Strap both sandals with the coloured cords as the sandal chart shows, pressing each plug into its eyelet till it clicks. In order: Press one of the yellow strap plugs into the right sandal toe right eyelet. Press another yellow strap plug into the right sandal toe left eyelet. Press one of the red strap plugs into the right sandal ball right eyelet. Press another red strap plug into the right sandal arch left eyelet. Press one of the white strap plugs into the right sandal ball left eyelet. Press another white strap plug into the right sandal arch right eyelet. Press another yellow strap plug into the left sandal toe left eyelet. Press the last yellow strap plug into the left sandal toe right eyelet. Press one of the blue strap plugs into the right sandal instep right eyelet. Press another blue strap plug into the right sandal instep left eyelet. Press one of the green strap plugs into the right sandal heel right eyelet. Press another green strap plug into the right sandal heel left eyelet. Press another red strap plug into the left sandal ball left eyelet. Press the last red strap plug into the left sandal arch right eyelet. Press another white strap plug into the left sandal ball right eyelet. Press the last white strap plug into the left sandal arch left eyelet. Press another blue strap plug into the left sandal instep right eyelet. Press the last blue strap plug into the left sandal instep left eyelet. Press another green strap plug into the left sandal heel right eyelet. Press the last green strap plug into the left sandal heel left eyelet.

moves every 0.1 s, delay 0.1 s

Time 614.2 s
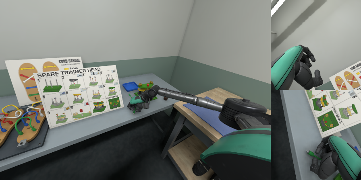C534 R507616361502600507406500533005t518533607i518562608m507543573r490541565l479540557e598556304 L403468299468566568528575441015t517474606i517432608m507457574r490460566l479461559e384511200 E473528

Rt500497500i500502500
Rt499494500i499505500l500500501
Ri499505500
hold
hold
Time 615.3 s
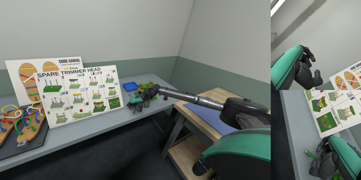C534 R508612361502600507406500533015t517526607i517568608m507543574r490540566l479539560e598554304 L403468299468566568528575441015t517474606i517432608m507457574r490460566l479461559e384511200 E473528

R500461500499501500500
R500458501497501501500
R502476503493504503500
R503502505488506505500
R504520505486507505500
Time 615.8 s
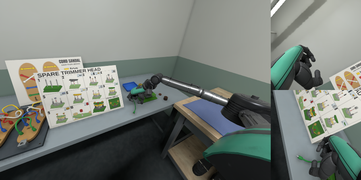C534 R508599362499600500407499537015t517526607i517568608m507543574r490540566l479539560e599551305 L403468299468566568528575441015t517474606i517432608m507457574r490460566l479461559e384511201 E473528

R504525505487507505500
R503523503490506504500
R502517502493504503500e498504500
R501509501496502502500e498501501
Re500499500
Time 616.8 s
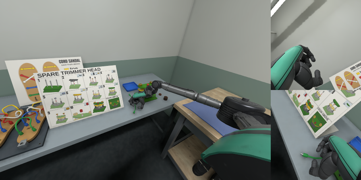C534 R509611362491598481410500544013t517527607i517567608m507543574r490540566l479539560e596555305 L403468299468566568528575441015t517474606i517432608m507457574r490460566l479461559e384511200 E473528

R497513492501494500500t500503500i500497500m500500501r500500501l500501500
R498509494t501503499i501496499m500500499r500500499l500500499
Rt500497502i500500502m500500501r500500501l500499501
Rt500499500i500498500
Rt500505498i501494498m500500498r500500498l500500499
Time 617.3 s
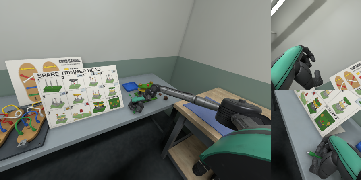C534 R508616359492598481407500538007t518530606i518562607m507543573r490540565l479539559e596557305 L403468299468566568528575441015t517474606i517432608m507457574r490460566l479461559e384511200 E473528

Rt500501500i500501500m500500501r500500501l501500500
R500501500r500500501
R500502500l500500501
R500503500
R500502500
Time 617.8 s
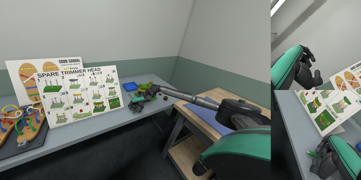C534 R508616359492598481407500538007t518531606i518563607m507543574r490540566l479539559e596557305 L403468299468566568528575441015t517474606i517432608m507457574r490460566l479461559e384511200 E473528

R500503500
R500503500
R500503499
R500502499
R500502500
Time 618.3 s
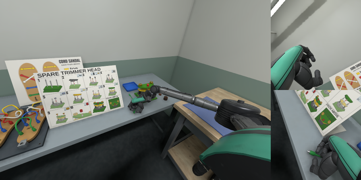C534 R508618359492598481407500538007t517531606i518563607m507543574r490540566l478539560e595558305 L403468299468566568528575441015t517474606i517432608m507457574r490460566l479461559e384511200 E473528

R500504500
R500500500
hold
Rt500499501
hold
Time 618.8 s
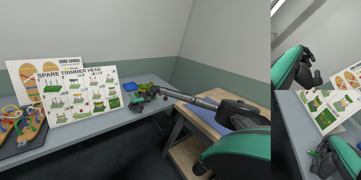C534 R508618360492598481407500538007t518531606i518563607m507543574r490540566l478539560e595558305 L403468299468566568528575441015t517474606i517432608m507457574r490460566l479461559e384511200 E473528

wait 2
Rt500504500i500496500
hold
Rt500504500i500495500
Ri501495500
Rt500502500
Ri501495500
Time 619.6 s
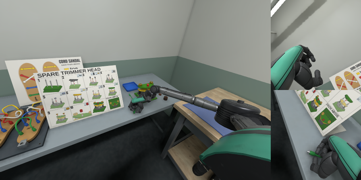C534 R508618360492598481407500538000t518535606i518558608m507543574r490540566l478539560e595558305 L403468299468566568528575441015t517474606i517432608m507457574r490460566l479461559e384511200 E473528

Rt499502500i500496500
Rt499503500i500496500
Ri500495499
Rt500504500
Rt500499500i501497499
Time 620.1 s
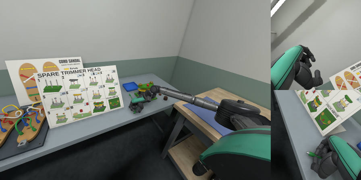C534 R508618360492598481407500538000t518537607i519554608m507543574r490540566l478539560e595558305 L403468299468566568528575441015t517474606i517432608m507457574r490460566l479461559e384511200 E473528

Rt500506496i501494496m500500499r500500499l501500499
Rt501513492i503487491m500500497r500500497l501500497
Rt502519488i504483487
R500499500t501515491i503486491m500500497r500500497
R500496500t501510495i502491495m500500497r500500497l501501497
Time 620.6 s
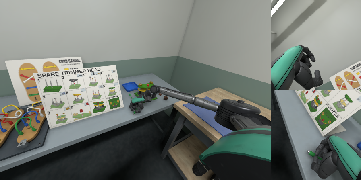C534 R508618360492598481407500538000t518537606i519552607m507543572r490540564l479539557e595558305 L403468299468566568528575441015t517474606i517432608m507457574r490460566l479461559e384511200 E473528

R501492499t500508496i501493496m500500497
R503490498m500500497r500500497
R504491498i502492495m500500497r500500497l500500498
R504495499m500500497l500500498
Rm500500497r500501497l500500498
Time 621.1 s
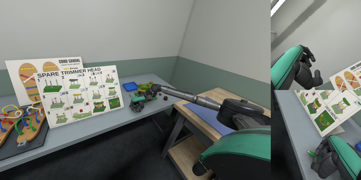C534 R509615359492598481407500538000t518537606i519552608m507543568r490540560l479540554e597557304 L403468299468566568528575441015t517474606i517432608m507457574r490460566l479461559e384511200 E473528

R500500500m500500497l500501498
Rm500501498
Rm500501498r500501499
R501492502l500501499
R502480505m500501499r499501499
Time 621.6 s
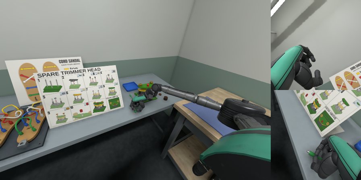C534 R509614359492598481407500538000t518537606i519552608m507544564r490541557l479541551e597557304 L403468299468566568528575441015t517474606i517432608m507457574r490460566l479461559e384511200 E473528

R503465509r499501499
R504454512r499501499
R505449513
R505448513
R505448513r500501500
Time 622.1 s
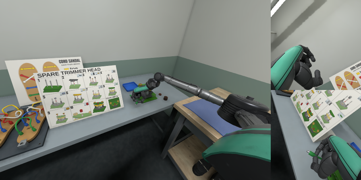C534 R511596364492598481408500538000t518537606i519552608m507545563r490542556l478542551e597552306 L403468299468566568528575441015t517474606i517432608m507457574r490460566l479461559e384511200 E473528

R504447513e490487510
R496450505503500498500e491485509
R483455494508500495500e491487508
R472465483513499493500t501510495i502491495e492488507
R465474476516499492500
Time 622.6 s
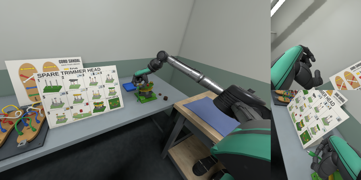C534 R510571367495599486408501538000t518537606i519552608m507545563r490543556l478542551e592546310 L403468299468566568528575441015t517474606i517432608m507457574r490460566l479461559e384511200 E473528

R462480472516500492500t501509495i502492495
R461482471516500491500t501510495i502491495
R463484473516500492500t501512493i503489493
R466485475515500493500t501514492i503488492
R472488478513500494500t501516491i503486491
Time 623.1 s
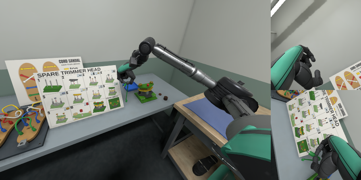C534 R492560355510598515408504538000t518537606i519552608m507545563r490543556l478542551e584542315 L403468299468566568528575441015t517474606i517432608m507457574r490460566l479461559e384511200 E473528

R478490483510499495500t501514492i503488492
R486494489506500496500t501509495i502492495r500500499
Ri502491495
hold
hold
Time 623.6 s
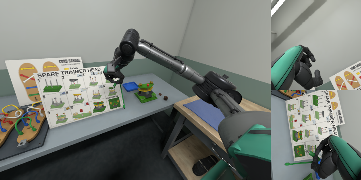C534 R482555348518594529408505539000t518538606i519553608m507545563r490543556l478542550e574539319 L403468299468566568528575441015t517474606i517432608m507457574r490460566l479461559e384511200 E473528

hold
hold
hold
B500501501
R500499500 B501504509
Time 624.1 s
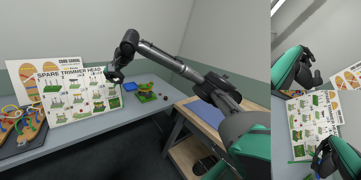C534 R482555348518594529408505539000t518538607i519552608m507545563r490543555l478542550e575539319 L403468299468566568528575441015t517474606i517432608m507457574r490460566l479461559e384511200 E473528

B503509522
B506516537
B507522551
B508527562
B509530570
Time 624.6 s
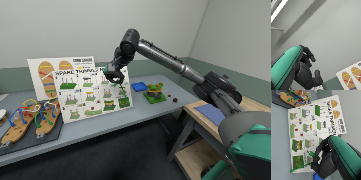C534 R482555348518594529408505539000t518538607i519552608m507545563r490543555l478542550e574539319 L403468299468566568528575441015t517474606i517432608m507457574r490460566l479461559e384510200 E473528

B510533575
B510533577
B509532574
B509530568
B508526559
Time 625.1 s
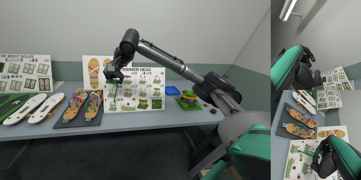C534 R482555348518594529408506539000t518538607i519552608m507545563r490543555l478542550e575539319 L403468299468566568529575441015t517474606i517432608m507457574r490460566l479461559e385511200 E473528

Rt500509495 B506520548
B504514534
B503508518
hold
hold
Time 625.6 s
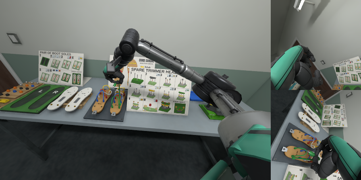C534 R482555349518594529408506539000t518538607i519552608m507545563r490543555l478542550e575539320 L403468298468566568529575441015t517474606i517432608m507457574r490460566l479461559e385511201 E473528

hold
hold
hold
hold
hold
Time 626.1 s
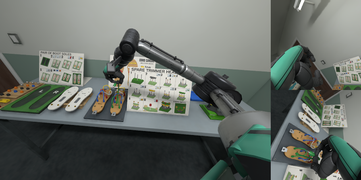C534 R482555349518594529408505539000t518538607i519552608m507545563r490543555l478542550e574539319 L403468299468566568528575441015t517474606i517432608m507457574r490460566l479461559e384511200 E473528

hold
R487497501504500498500
R471495501509500495500
R455493501513500493500t500510494i502490494
R446491501516499492500t501512493i503489493
